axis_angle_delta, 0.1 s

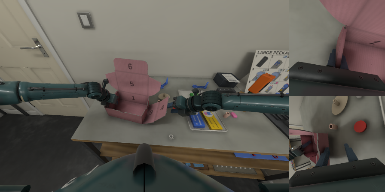R 444 -135 75, 42 52 -74, -4 -81 -59, 48. L 539 188 29, 47 -16 -87, -29 -96 2, 9. Base. Head 0 43. Camera 112 0 482, 73 0 -68, 0 -100 0

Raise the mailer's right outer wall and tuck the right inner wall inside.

right position: 1.1 2.5 1.9; rotation: -0.35 -0.93 -0.02 2.2; gripper: 8.0
left position: 0.0 0.1 -0.4; rotation: 0.89 0.44 0.09 0.6; gripper: 0.0
base: 0.0 0.0 0.0
head: 0.1 0.0
